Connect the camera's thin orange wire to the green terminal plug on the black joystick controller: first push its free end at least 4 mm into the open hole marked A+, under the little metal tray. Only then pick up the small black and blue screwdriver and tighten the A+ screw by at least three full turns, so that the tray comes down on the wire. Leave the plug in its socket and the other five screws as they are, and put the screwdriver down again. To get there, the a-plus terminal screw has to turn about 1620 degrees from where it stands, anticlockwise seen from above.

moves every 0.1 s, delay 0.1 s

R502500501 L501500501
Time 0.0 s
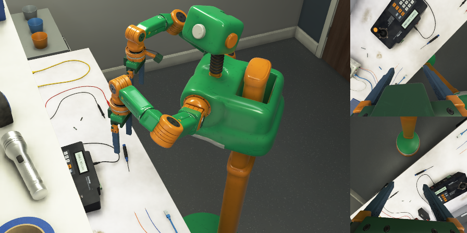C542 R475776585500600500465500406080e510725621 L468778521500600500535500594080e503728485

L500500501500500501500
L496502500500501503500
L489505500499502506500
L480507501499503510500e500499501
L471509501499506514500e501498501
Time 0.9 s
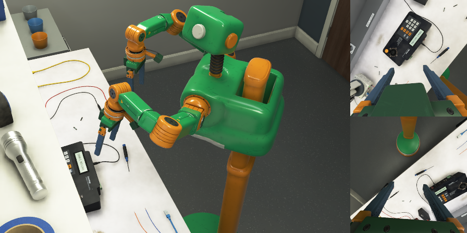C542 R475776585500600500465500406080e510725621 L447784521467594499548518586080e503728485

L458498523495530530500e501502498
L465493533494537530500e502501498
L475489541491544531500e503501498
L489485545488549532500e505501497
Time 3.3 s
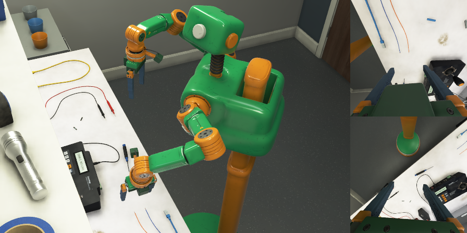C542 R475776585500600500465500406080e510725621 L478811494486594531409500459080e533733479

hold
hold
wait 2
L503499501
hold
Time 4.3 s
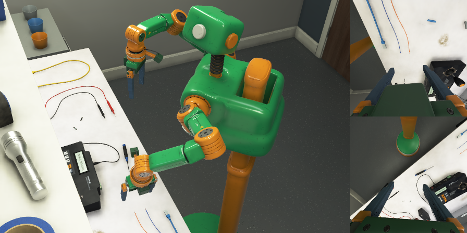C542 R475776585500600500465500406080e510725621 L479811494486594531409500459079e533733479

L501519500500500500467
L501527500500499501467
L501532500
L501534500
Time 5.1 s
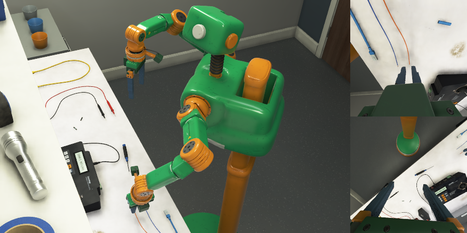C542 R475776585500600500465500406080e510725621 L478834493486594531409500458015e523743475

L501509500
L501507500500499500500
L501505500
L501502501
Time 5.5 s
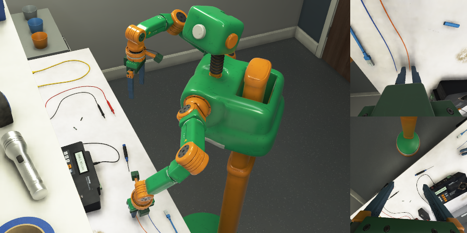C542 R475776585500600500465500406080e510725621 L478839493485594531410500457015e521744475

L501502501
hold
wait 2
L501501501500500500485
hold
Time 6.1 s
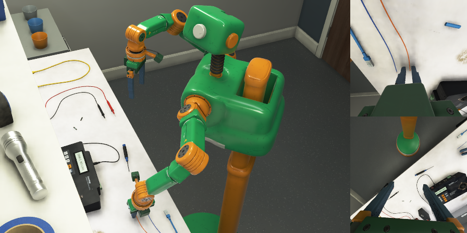C542 R475776585500600500465500406080e510725621 L478839493485594531410500457015e521744475

hold
hold
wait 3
L501498501
L501495502500500499500
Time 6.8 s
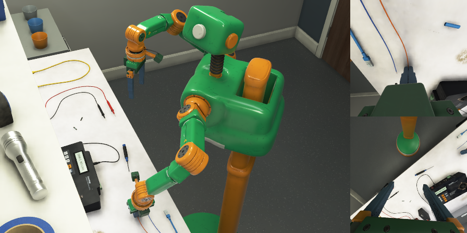C542 R475776585500600500465500406080e510725621 L478838493485594531410500457000e521744475

L498492505500497499500
L494490509500492500500
L488490516499484500500
L484492522499479500500
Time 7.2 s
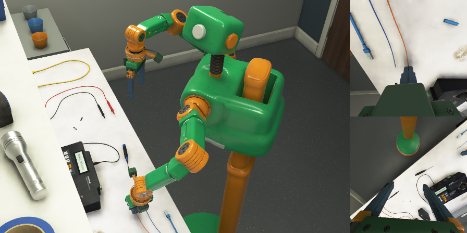C542 R475776585500600500465500406080e510725621 L475835496482594528416500446000e520741476

L483495523499477501500
L485497522500477501500
L487499523501477501500
L487499522501474501500
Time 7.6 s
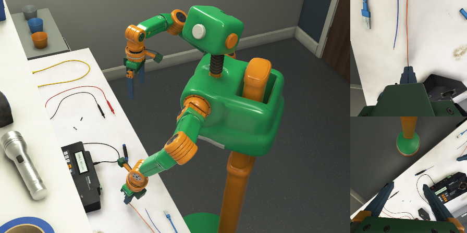C542 R474776585500600500465500406080e510725621 L468833506475594521437500422000e512738478

L487498520500470501500
L487498517499467502500
L489498515500466502500
L490498515500466502500
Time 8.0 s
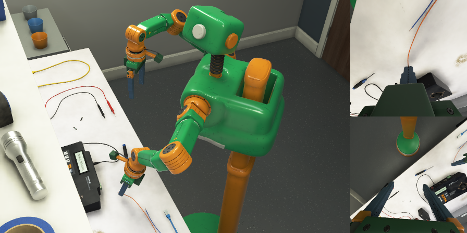C542 R475776585500600500465500406080e510725621 L463833513467594507478500402000e508748476

L490498515500467501500
L490499514500469501500
L490501512500473501500
L490502510500480500500
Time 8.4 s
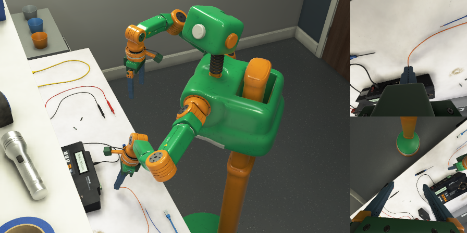C542 R475776585500600500465500406080e510725621 L458833519467594493522500403000e497760480

L491502508500486500500
L494503506499493500500
L496502503
L499501501500500501500
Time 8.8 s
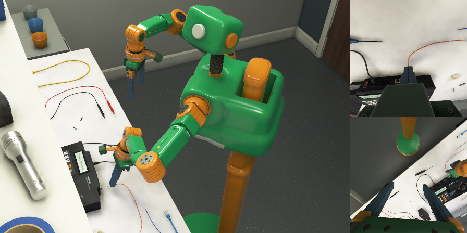C542 R475776585500600500465500406080e510725621 L455834522469594488535499406000e492765484

hold
hold
hold
hold
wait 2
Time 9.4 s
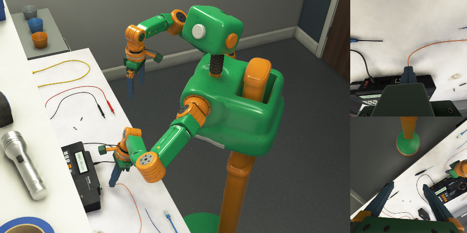C542 R475776585500600500465500406080e510725621 L455834522468594488535500406000e493765484

L500500500
L499500499
L498499498
L497499498
L496500498
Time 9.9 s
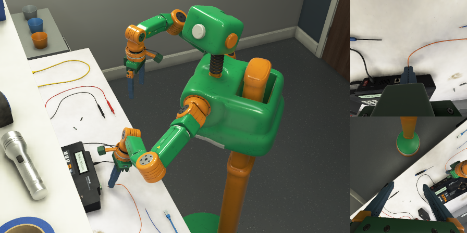C542 R475776585500600500465500406080e510725621 L454834521468594488535500406000e493765484

L496500498
L497499499
L498499500
hold
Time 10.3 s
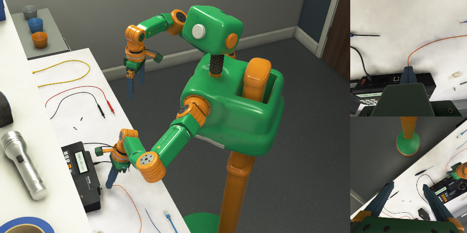C542 R475776585500600500465500406080e510725621 L452834520468594488535500406000e493765484

hold
hold
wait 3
L500500500
L500500499
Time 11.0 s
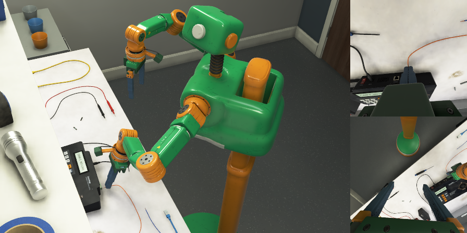C542 R475776585500600500465500406080e510725621 L451834520468594488535500406000e493765484

L499499499
L499499499
L498499499
L498500499
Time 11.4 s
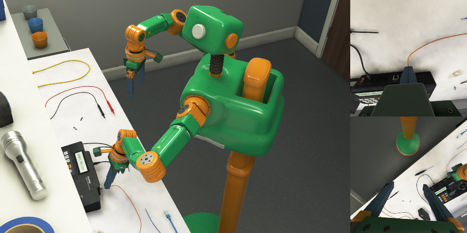C542 R475776585500600500465500406080e510725621 L450834519468594488535500406000e493764484

L499500500
L499500500
hold
hold
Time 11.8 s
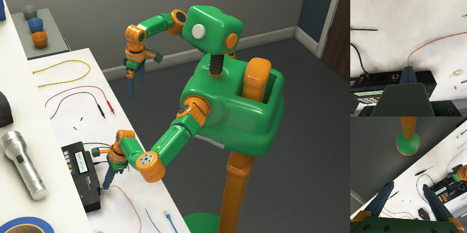C542 R475776585500600500465500406080e510725621 L449834519468594488535500406000e493765484

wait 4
R502502501497504501495 L501499500500500500514
R503504502494508503490
R504506504490515505500 L502497501
R504508506486521507495 L504494502500500500505
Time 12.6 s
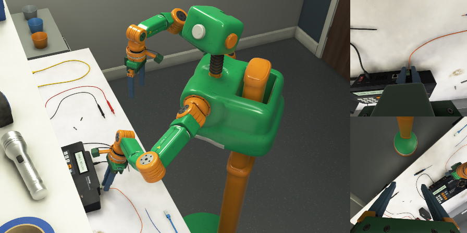C542 R475777585497600494457493410070e512725629 L449834519468594488535500406014e493764484

R505511507481527508500 L506488502499502499500
R505513508477530508495 L508482503498505498507
R506513508475531506500 L512475505495511496500
R506512508473530504495 L516471507492518493500
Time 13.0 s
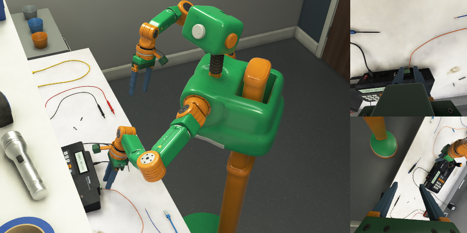C542 R476782588478593470428464440060e522730649 L452828520469594488530498404026e493762483

R506511507471529502500e536522537 L518473514490527490500
R506511508469527500495e538525531 L517478523488534487504
R506510508468525498500e539530527 L514489534488537485500
R505510508466523496495 L512499542488539484503e463511545
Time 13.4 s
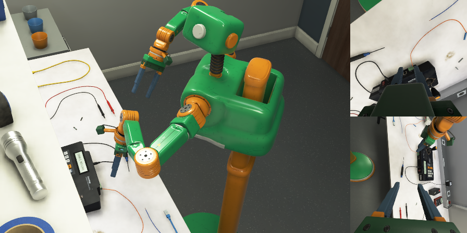C542 R478787591459573446415448494050e538741664 L459818528479597485487482403030e484765491

R505509509464521494500 L509507548490540484500e465502552
R507508509464518493495 L507510550492539484500e471494553
R506506507469514494500 L507510544494534485500e479490547
R504505507473510495500 L506509537496529488500e487493541
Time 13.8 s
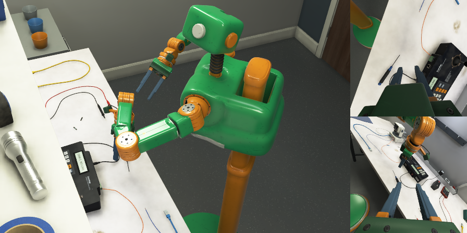C542 R480791595446545429416467543040e554755669 L462821548493598479432480429033e471764512

R504505506475508495500 L504509534498527488500e492496538
R504506506475507494500 L504509534498526488503e495494540
R504506506475506494500 L504508533499525488500e498497539
R503504507479506496500 L503506527500520491500e501502531
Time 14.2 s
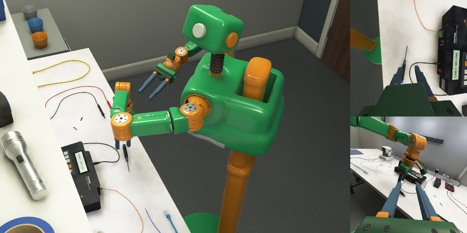C542 R482794598440522423421494560040e561765667 L463824563501597475408492462036e468762530

R503502505486504497500 L502505519500514493500
R502501501492502498500 L502503510501508496500
hold
hold
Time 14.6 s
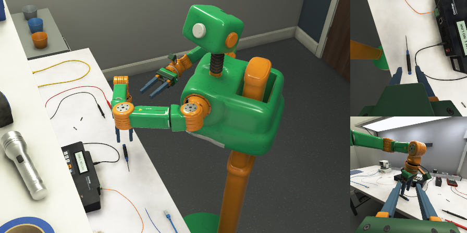C542 R483795601437511423424509564040e562768667 L464826570506596474402500480036e469763536

hold
hold
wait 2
R501500498
R502500497 L500501497
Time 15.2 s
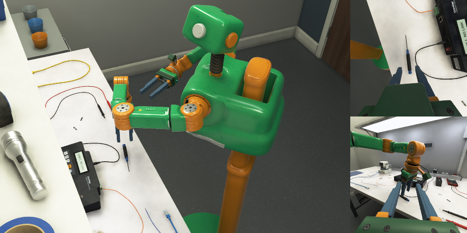C542 R483795600437511423424509564040e562768667 L464826570505597475402500480036e469763535

hold
hold
hold
L501504499500500500491
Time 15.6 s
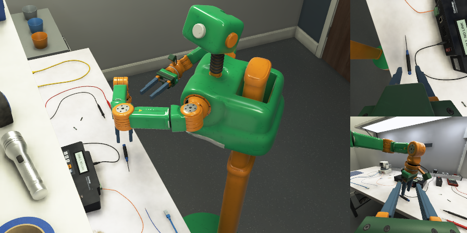C542 R483795600437511423424509564040e563768667 L464826570505597475402500480036e469763535

L502510499500499500490
L502516498
L502519497
L502519498
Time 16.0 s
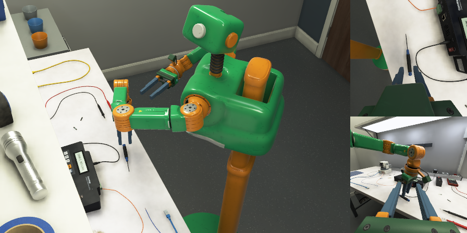C542 R483795600437511423424509564040e563768667 L464831570506597475402500479026e469766535

L502517499
L502513499
L501509499
L501506499
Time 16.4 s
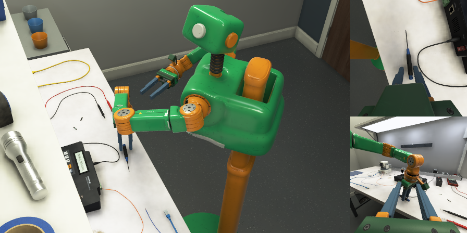C542 R483795600437511423424509564040e563768667 L465838569506597475402500479026e470769536

L501503499500499500494
L499501499
L497501498
L497501498500500500489
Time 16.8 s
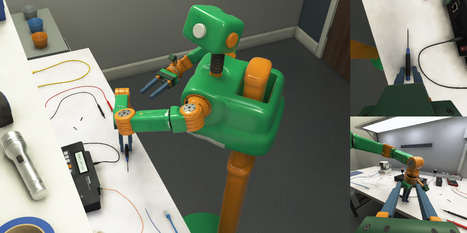C542 R483795600437511423424509564040e563768667 L465839569506596474402500478020e470770536

hold
hold
hold
L500501499501500501495
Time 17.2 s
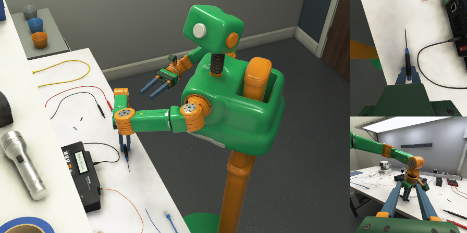C542 R483795600437511423424509564040e562768667 L464839569506596474402501478014e470770536

hold
hold
L500497499
L500492499
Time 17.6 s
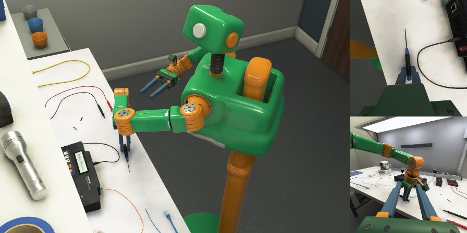C542 R483795600437511423424509564040e562768667 L464839569506597475402500478014e470769536

L500484498502501500500
L500477498505501500500
L498472498511503500500
R501500498 L497470498517504499500
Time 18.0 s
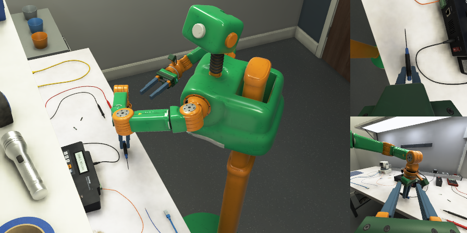C542 R483795600437511423424509564040e563768667 L464831569505598481402501480014e469765529

R498500494 L496470497524506498500
R494500489 L495471497529507498500
R488501481 L495471497532508498500
R483503475 L495470498533508498500
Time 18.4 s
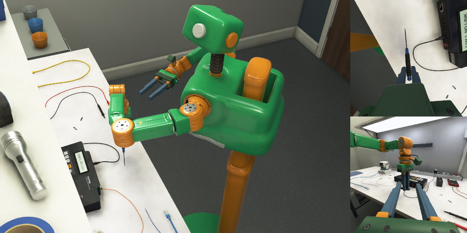C542 R481795597437511423424509564040e559771666 L461818568505598518401507490014e473761506

R479503468 L495469498533508499500
R475504463 L495468498533508499500
R473504462 L495466497533508499500
R474504462 L495466497533508499500
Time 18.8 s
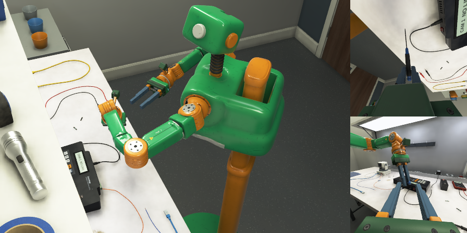C542 R471796583437510423424509564040e544781661 L459804567509579560400507506014e485761489

R476503465 L496468497530507499500
R478503469 L496472497526505500500
R481503475 L497479498519504500500
R484503479 L499486499513503500500
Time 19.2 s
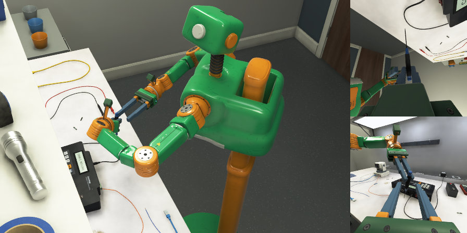C542 R460798568437510423424509564040e530786652 L456792565515549586401502516014e490762485

R487502484 L501493501
R489501488 L501498501502500500500
R493501492
R496501495
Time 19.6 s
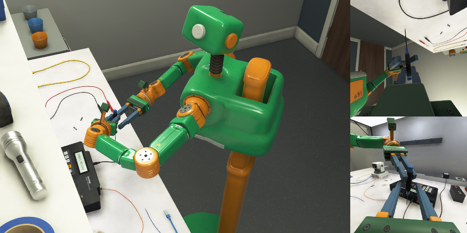C542 R455799561437510423424509564040e524787646 L456789565517542589402500518014e490762485

hold
R501500500
hold
hold
hold
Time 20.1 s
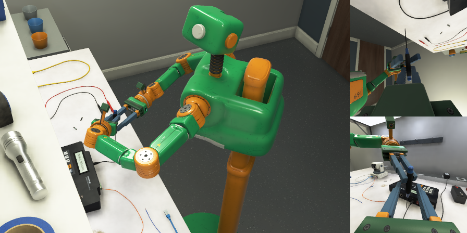C542 R454799560437511423424509564040e524788645 L456789565517542589402500518014e490762485

hold
R502500502 L502499502
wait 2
R501499501
hold
R502500501500500500484
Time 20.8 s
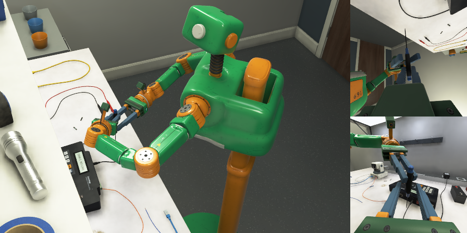C542 R454799560437511423424509564040e524787646 L456789565517542589402500518014e490762485

R505504502
R507507503
R505505503
hold
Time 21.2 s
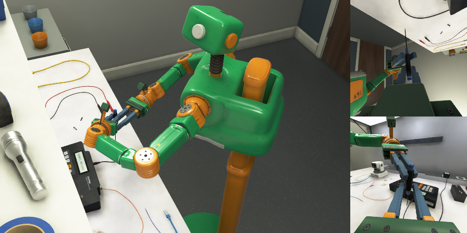C542 R455801561437511423424509564024e526789646 L456789565517542589402500518014e490762485

hold
R501499500500500500483
hold
hold
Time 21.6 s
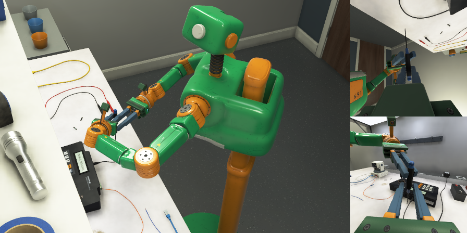C542 R455801561436511424424509564012e526789646 L456789565517542589402500518014e490762485

hold
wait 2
L501500501500500500516
hold
hold
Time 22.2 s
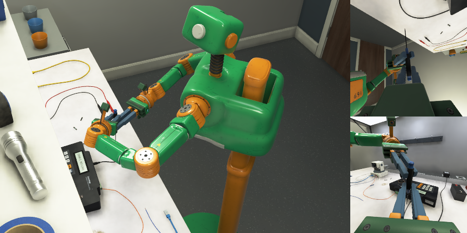C542 R455801561437511423424509564012e526789646 L456789565517542589402500518026e490762485

R502500501
L502500500495502501500
L502502499487505503500
L501503499479509505500
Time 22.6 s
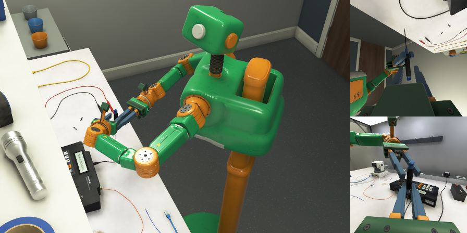C542 R456801561437511423424509564012e526789646 L456789565518547586402501521030e488762487

L500503499474511507500
L499503498470512509500
L499503498467513511500
L500502498467515513500
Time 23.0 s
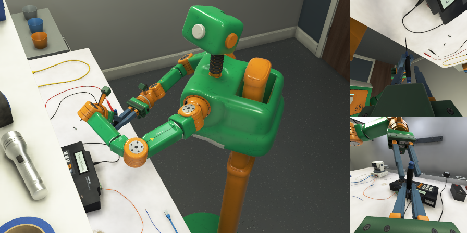C542 R455801561436511424424509564012e526789646 L456791564525578557407503536030e476758500

L500501498468516515500
L500501498470515516500e487473541
L500501499472515516500e494469537
L501501498476514515500e499470532
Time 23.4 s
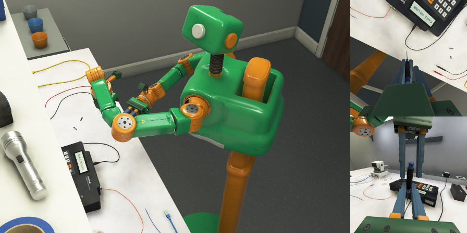C542 R456801561437511423424509564012e526789646 L456792564514599510416506554030e470747517

L501501499480512514500e502476527
L501501499487508510500e503482519
hold
L501500499
